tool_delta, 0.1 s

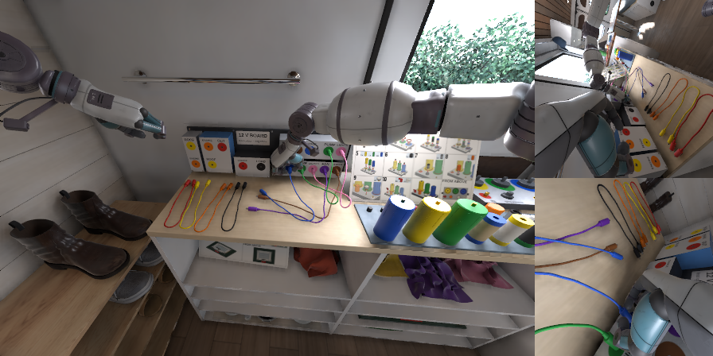R 95 406 620, 38 83 41, -92 38 8, 8, tips 27 38 133, 27 78 135, 8 56 79. L -336 201 493, 5 76 65, -100 0 8, 13, tips 24 -34 133, 26 -82 135, 9 -54 93. Base. Head 0 35. Camera 454, 0 58 81, 100 0 0

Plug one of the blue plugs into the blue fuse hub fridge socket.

R504500498500500500499t501501500i500500500m500500499 L500500500500500500501t500500500i500500500m500499500 B500500500
